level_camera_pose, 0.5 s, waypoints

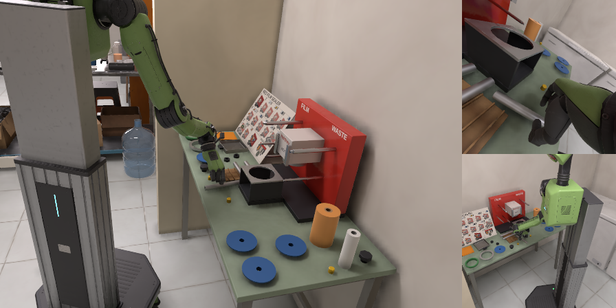R 2 745 1229, 7 100 2, 42 -1 -91, 18, tips 17 23 107, 17 70 108, 7 43 74, -10 40 66. Base. Camera 775, 3 44 90, 100 -8 0
R501686557507600502542499409018t500500500i500500500m500500500r500500500 B500500500

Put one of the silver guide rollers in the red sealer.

R507685560510599504542499409018
